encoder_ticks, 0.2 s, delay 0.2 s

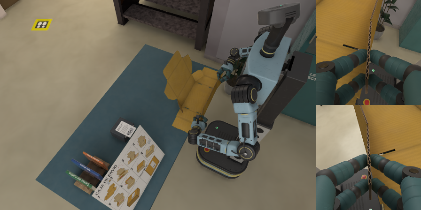R joints -39 37 2 108 99 -66 -1, 240 -177 830, 7 87 -49, 96 -20 -21, 0, tips 18 -5 130, 19 7 131, -19 8 131, -19 -5 129. L joints -39 30 9 107 95 -75 -1, 240 193 831, 8 -87 -49, -96 -20 20, 0, tips 19 6 129, 19 -6 130, -19 -8 131, -19 5 130. Torso joints 777. Base. Camera 108 932 2121, 29 -46 -84, -88 -48 -4
1606,2473,2067,3276,3178,1294,2040,0,18,-5,130,19,7,131,-19,8,131,-19,-5,129,1605,2391,2145,3266,3124,1197,2035,0,19,6,129,19,-6,130,-19,-8,131,-19,5,130,777,0,0,2048

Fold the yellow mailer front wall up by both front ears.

1615,2518,2046,3326,3115,1330,2357,0,19,14,119,20,-21,112,-18,-23,111,-18,18,115,1609,2423,2130,3315,3062,1222,2343,0,19,-8,121,19,22,111,-19,23,110,-19,-21,113,777,0,0,2048
